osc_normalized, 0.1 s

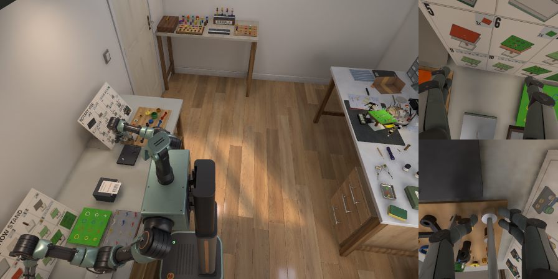R 479 -620 30, -1 -29 -96, 99 -11 3, 36, tips 0 -27 145, 12 26 147, -12 26 147. L 654 237 149, 29 0 -96, 0 -100 0, 126, tips 0 75 145, 12 -74 147, -12 -74 147. Base. Camera -131 567 1384, 1 -66 -75, -100 -1 0

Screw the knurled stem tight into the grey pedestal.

[-0.001, 0.001, -0.005, 0.000, 0.000, 0.000, 0.43, 0.000, 0.000, 0.000, 0.000, 0.000, 0.000, 0.000, 0.000, 0.000, 0.000, 0.000, 0.000, 0.000, 0.000, 0.000, -1.00, 0.000, 0.000, 0.000, 0.000, 0.000, 0.000, 0.000, 0.000, 0.000, 0.000, 0.000, 0.000]
